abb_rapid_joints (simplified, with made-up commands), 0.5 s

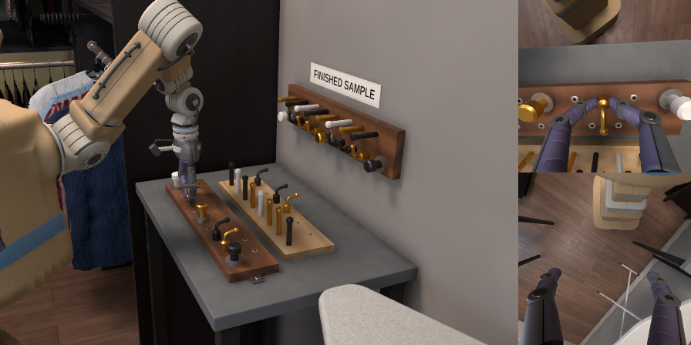R joints 161 5 -117 89 -77 68 75, 324 -123 1105, 0 0 -100, 0 100 0, 126, tips 0 -74 146, 0 74 147. L joints 148 17 79 136 46 27 71, 85 532 901, 3 -2 -100, -87 50 -3, 11, tips 0 13 145, 0 -15 146. Torso joints 381. Base. Camera 919 -323 1423, -55 75 -36, 81 59 1
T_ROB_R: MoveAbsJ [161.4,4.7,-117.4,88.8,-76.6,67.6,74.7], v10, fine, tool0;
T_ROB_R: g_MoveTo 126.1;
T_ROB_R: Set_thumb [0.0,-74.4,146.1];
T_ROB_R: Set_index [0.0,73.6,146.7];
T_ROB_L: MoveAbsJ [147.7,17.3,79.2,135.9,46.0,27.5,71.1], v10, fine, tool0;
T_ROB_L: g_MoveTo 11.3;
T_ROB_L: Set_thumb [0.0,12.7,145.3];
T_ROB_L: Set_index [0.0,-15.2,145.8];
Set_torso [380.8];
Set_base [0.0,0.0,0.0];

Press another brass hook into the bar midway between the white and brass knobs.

T_ROB_R: MoveAbsJ [161.5,4.4,-117.6,88.4,-76.6,67.9,74.5], v10, fine, tool0;
T_ROB_L: MoveAbsJ [146.5,19.5,81.1,136.3,45.9,24.2,70.8], v20, fine, tool0;
T_ROB_L: g_MoveTo 0.1;
T_ROB_L: Set_thumb [0.0,-20.0,124.6];
T_ROB_L: Set_index [0.0,29.9,113.9];
